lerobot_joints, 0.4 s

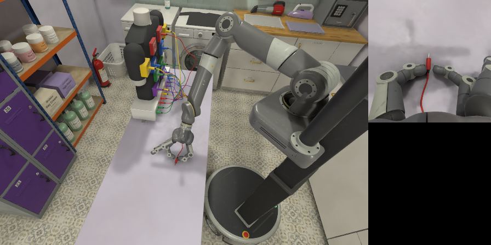R joints -5 77 35 111 28 8 -59, 304 417 9, -32 53 -78, 74 66 14, 13, tips 0 -19 157, 30 124 157, 0 17 160, -30 122 159. Torso joints 960. Base. Camera -99 689 887, 51 -39 -76, -58 -81 3
{"j1.pos": -4.7, "j2.pos": 76.8, "j3.pos": 35.0, "j4.pos": 110.9, "j5.pos": 27.6, "j6.pos": 8.0, "j7.pos": -59.2, "grip.pos": 8, "thumb_x.pos": 0.0, "thumb_y.pos": -19.1, "thumb_z.pos": 157.0, "index_x.pos": 30.3, "index_y.pos": 124.3, "index_z.pos": 157.1, "middle_x.pos": 0.0, "middle_y.pos": 17.1, "middle_z.pos": 160.0, "ring_x.pos": -30.3, "ring_y.pos": 122.1, "ring_z.pos": 159.4, "t1.pos": 960.0, "forward.pos": 0.0, "left.pos": 0.0, "turn_left.pos": 0.0}

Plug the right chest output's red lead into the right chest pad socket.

{"j1.pos": -4.6, "j2.pos": 77.1, "j3.pos": 35.0, "j4.pos": 110.7, "j5.pos": 27.5, "j6.pos": 7.8, "j7.pos": -59.4, "grip.pos": 1, "thumb_x.pos": 0.0, "thumb_y.pos": -14.5, "thumb_z.pos": 158.0, "index_x.pos": 30.3, "index_y.pos": 124.3, "index_z.pos": 157.5, "middle_x.pos": 0.0, "middle_y.pos": 8.9, "middle_z.pos": 160.1, "ring_x.pos": -30.3, "ring_y.pos": 125.0, "ring_z.pos": 156.5, "t1.pos": 959.9, "forward.pos": 0.0, "left.pos": 0.0, "turn_left.pos": 0.0}
